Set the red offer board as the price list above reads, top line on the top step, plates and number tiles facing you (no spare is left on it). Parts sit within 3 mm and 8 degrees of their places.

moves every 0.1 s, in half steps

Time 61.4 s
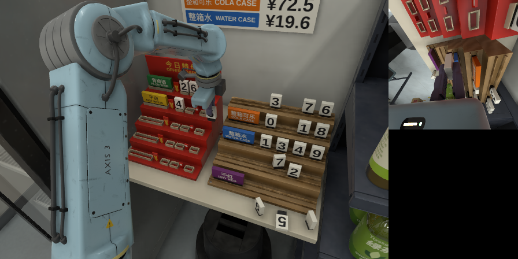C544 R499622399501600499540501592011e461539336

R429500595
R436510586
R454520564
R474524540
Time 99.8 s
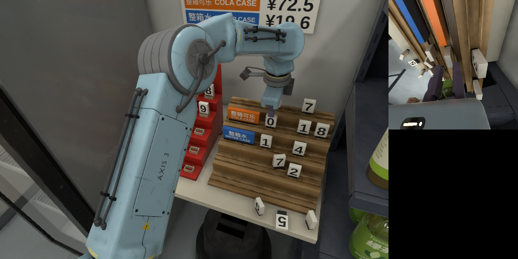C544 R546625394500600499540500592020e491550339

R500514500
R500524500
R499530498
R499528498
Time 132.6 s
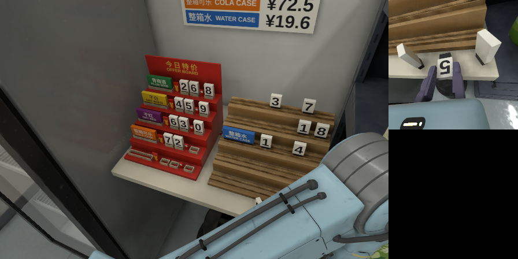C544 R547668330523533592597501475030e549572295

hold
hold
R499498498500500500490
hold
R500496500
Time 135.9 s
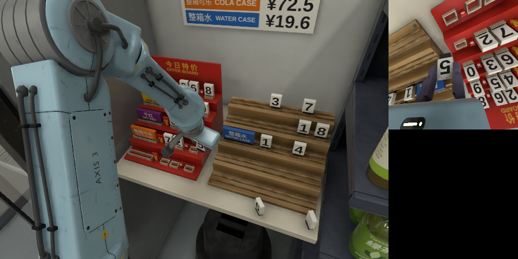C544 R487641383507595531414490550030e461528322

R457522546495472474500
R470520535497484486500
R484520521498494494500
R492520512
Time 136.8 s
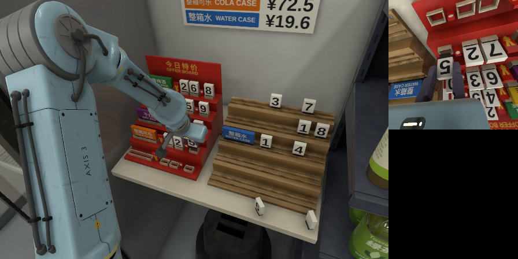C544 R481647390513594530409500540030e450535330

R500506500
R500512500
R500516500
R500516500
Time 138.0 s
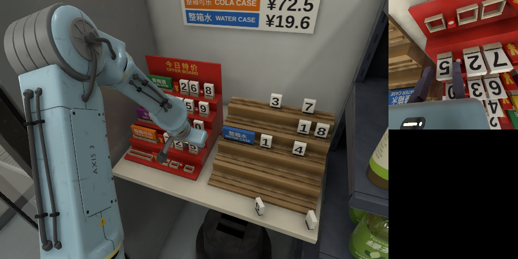C544 R481651390513595530408500540040e452537333

hold
R501496502
R498492501
R498484501
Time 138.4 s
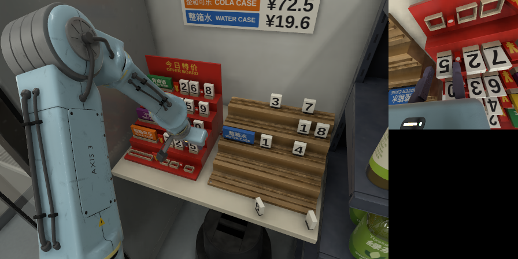C544 R481650390513595529409500540039e451537332

R500476500
R508466499498508501500
R521458499491522505500
R531456497486536509481
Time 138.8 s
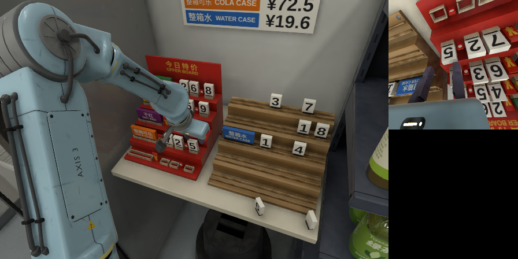C544 R484642390513596524414499551039e446535330

R539464496483548511500
R541472495482556515500
R544476497481558518500e499530532
R546478498484558521500e517530534
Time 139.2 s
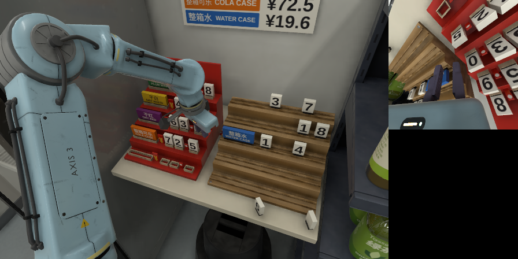C544 R493635389508599506442500582020e443540334

R544480498487556522500
R546482498489556523500
R547486500492556524500
R550488503494558524500
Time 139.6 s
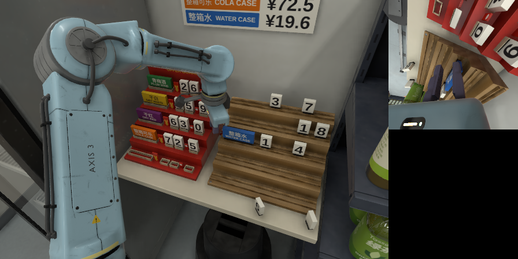C544 R503632389491600498483500599020e452545340

R550492503496556525500
R550494503501556525500
R551496505503556525500
R551500505504550522500
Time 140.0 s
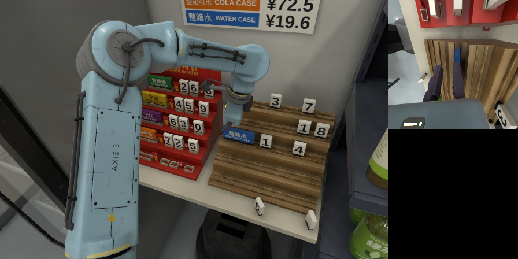C544 R515630390473596506526501597020e465549344

R547504506506536517500
R536508504506522511500e529518510
R520516501501510504500e513518512
R508516504500504500500
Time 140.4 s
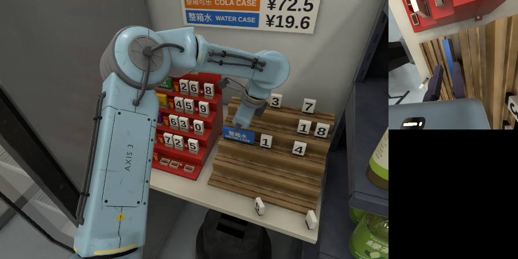C544 R521633391469594513540501592020e473552346

R504508500
hold
hold
hold
Re506494493
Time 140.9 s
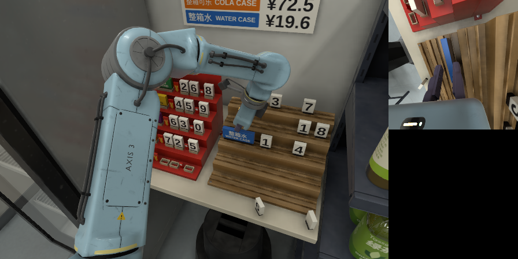C544 R522633391469594513540500592020e473553346

Re520482484
Re528476477
Re531476475
Re531478475
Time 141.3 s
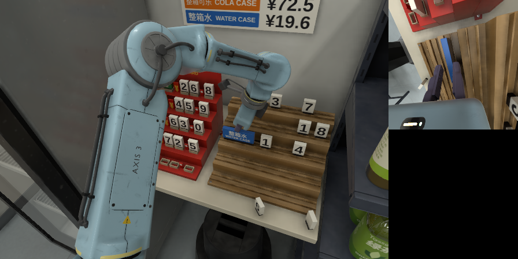C544 R521633391469594513540500592020e478548342

Re531480475
Re531482475
Re532486477
Re532486477
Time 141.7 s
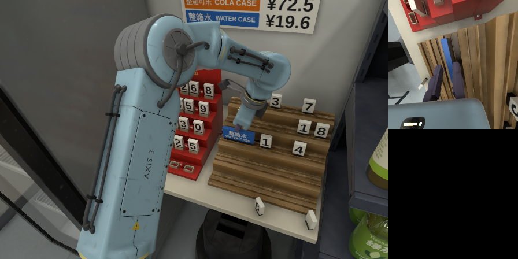C544 R521633391469594513540500592020e485545336

Re532488477
Re533490479
R500500500e533492479
Re531494480
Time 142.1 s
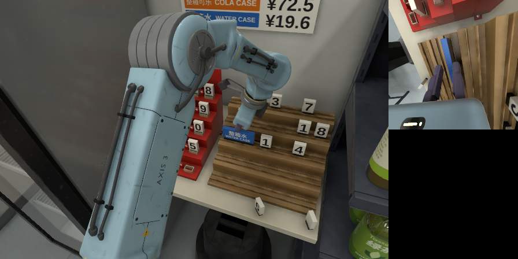C544 R521633391469594513540500592020e492542332

Re533496479
hold
hold
Re507500495
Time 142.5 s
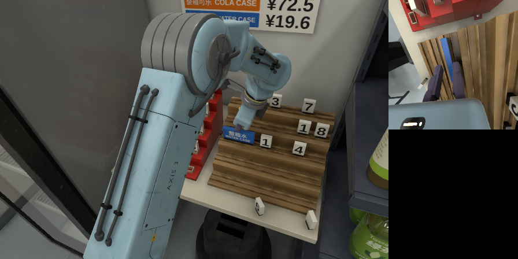C544 R521633391469594513540500592020e496541329

hold
hold
hold
R500512500501500502500
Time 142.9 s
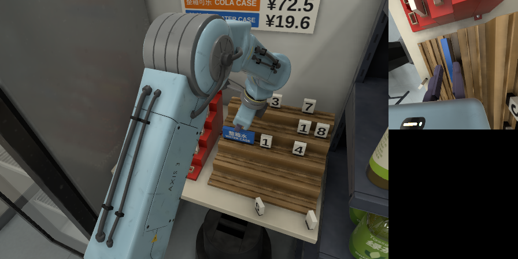C544 R521633391469594513540500592020e497541328

R500524500
R499532498
R497534499
R499526496
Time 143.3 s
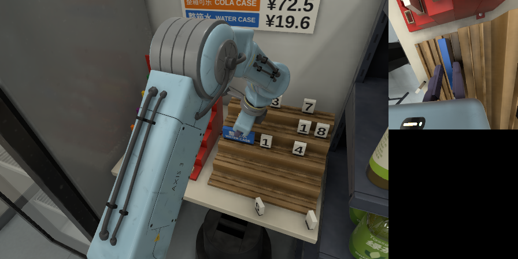C544 R521640390468594513540501592020e499544330

R499516496500500500487
R499506496
hold
hold
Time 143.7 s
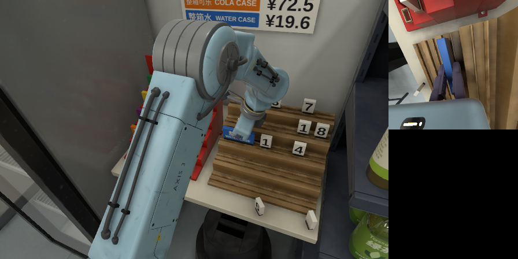C544 R521642390468594513540500592012e499545330

hold
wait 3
R500498500
R500488500
R496478500
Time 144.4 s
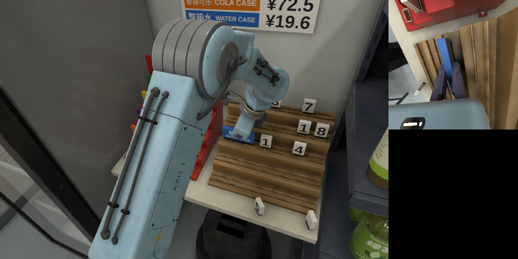C544 R521641390468594513540501592011e499544330

R476474498
R452474497
R419474496
R396476496
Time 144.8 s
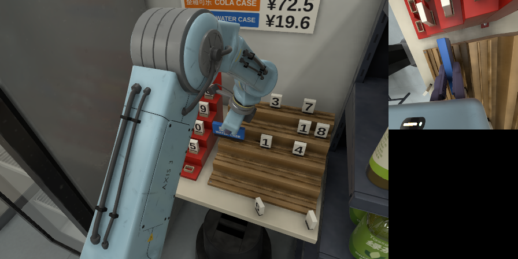C544 R511635389468594513540500592011e492538327

R381480495
R375486498
R375496502
R377506508
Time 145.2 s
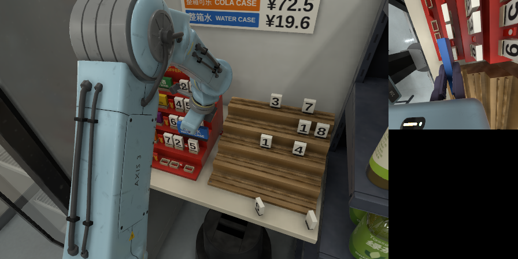C544 R484632389469594513540500592011e477531324

R376518512
R381526519
R381538525
R388546527
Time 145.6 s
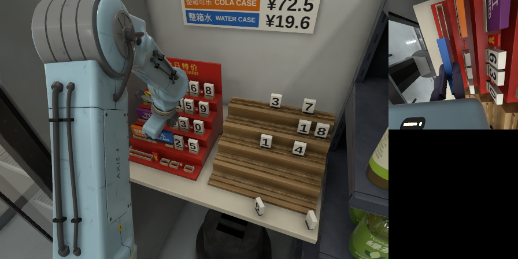C544 R457638393469594513540501592011e465533329

R402552524
R419556522
R446552516
R470544507
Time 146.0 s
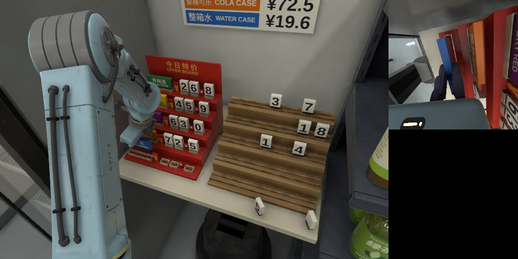C544 R439650397469594513540501592011e456541337

R490532502
R498526501
R500514500
R500504500
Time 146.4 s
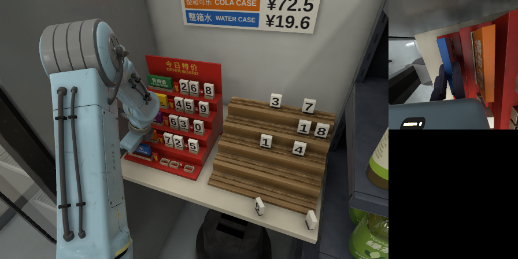C544 R437656398468594513540501592011e456544340

hold
hold
R500504500
R500508500
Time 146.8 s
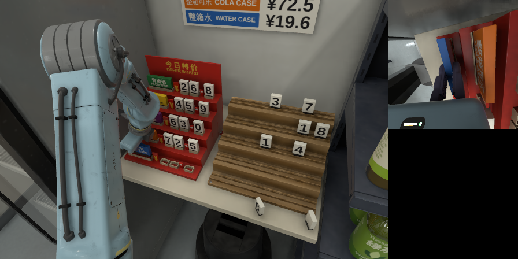C544 R437656398468594513540501592011e456544340

R500512500
R500514500
R500514500
R500514500
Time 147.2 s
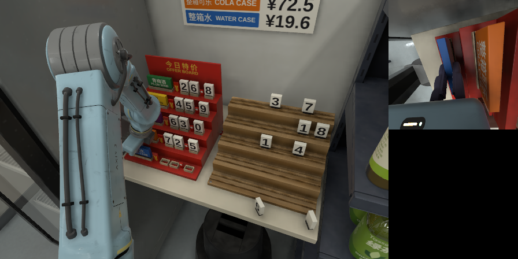C544 R437659398468594513540501592011e456546342

hold
hold
hold
R500502500500500500510
R500502500500500500509
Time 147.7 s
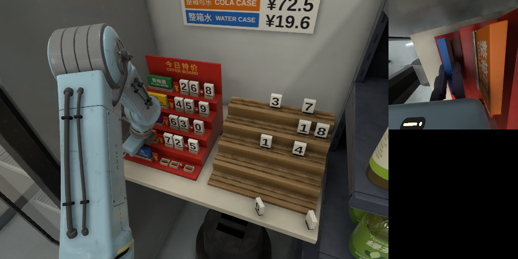C544 R437660398468594513540501592014e456547342

hold
hold
R501496502
R501492502
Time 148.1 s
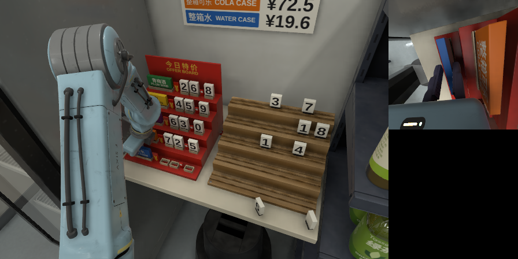C544 R437659398468594513540501592020e456547342

R501484502
R501476502
R504464500
R514454497
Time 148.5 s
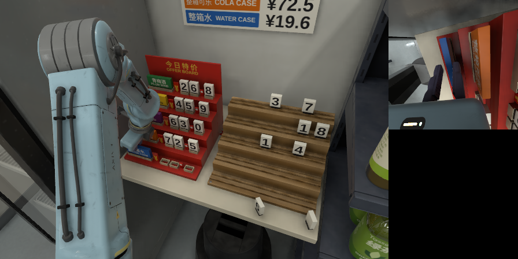C544 R438653398468594513540501592020e456544339

R534450494499500498500
R559452491499502496500
R581460489498500494500
R603468485495500491500
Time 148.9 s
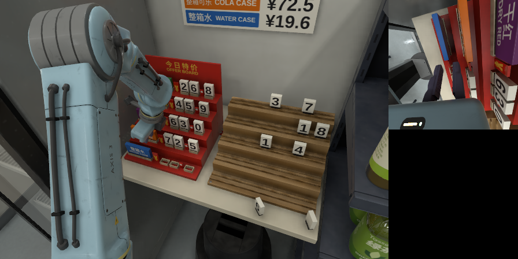C544 R453643396472595512540500592020e460537333

R615476483493500488500
R615478483495500487500
R617478482495500487500
R619478481493500488500
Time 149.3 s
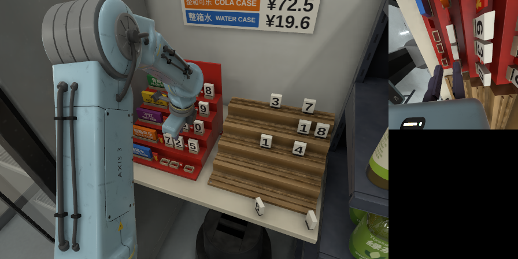C544 R479638392481598508540500592020e467534330

R617478482493500488500
R615480483495500487500
R617478482495500487500
R619478481494500489500
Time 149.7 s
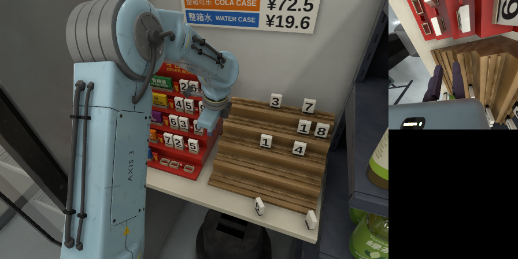C544 R505633388490599504540501592020e475535329

R615480483494500489500
R618480484495500487500
R609484483496500489500
R603492483497500491500
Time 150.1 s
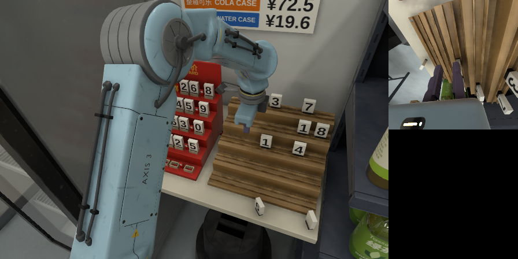C544 R530629384498600500540501592020e484537329

R577504488498500494500
R551514494
R530520495
R514524497
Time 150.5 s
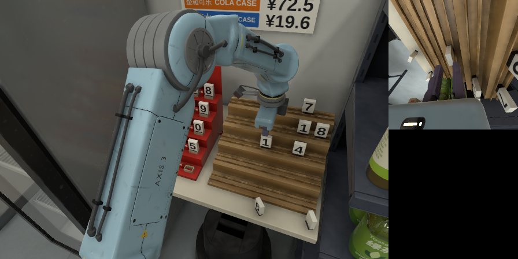C544 R540632382499600499540501592020e491541331

R504518499
R500508500
hold
hold
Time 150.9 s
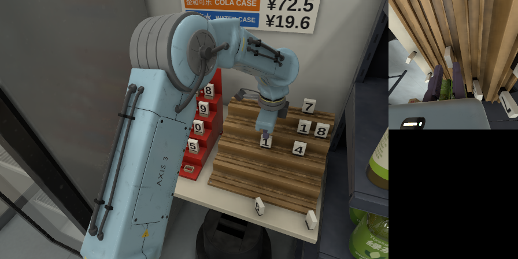C544 R541634382500600499540501592020e492542332

R500510500
R500520500
R500528500
R500530500
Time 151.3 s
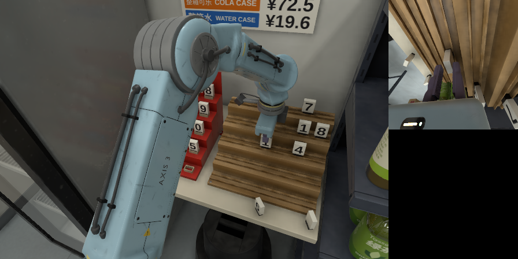C544 R541639382500600499540501592020e492544333

R499524498
R499516496499500498487
R497508497
hold
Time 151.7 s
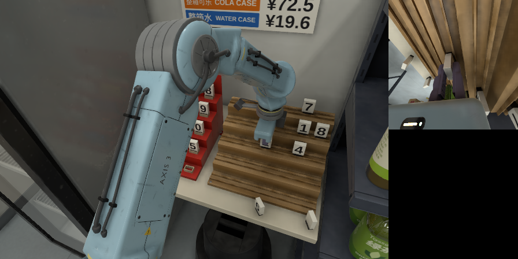C544 R540642382500600499540501592012e493545334

hold
hold
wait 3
R500496500
R500488500
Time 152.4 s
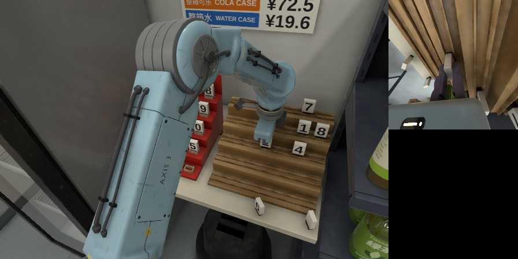C544 R540642382500600499540501592011e492545334

R496480500
R480478497
R458478496
R430478496
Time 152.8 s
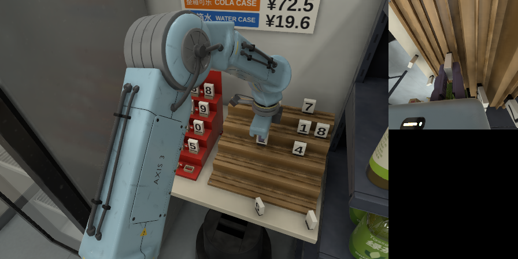C544 R536637381500600499540501592011e489541332

R406482494e449460477
R390488492e442462475
R380492494
R379502501
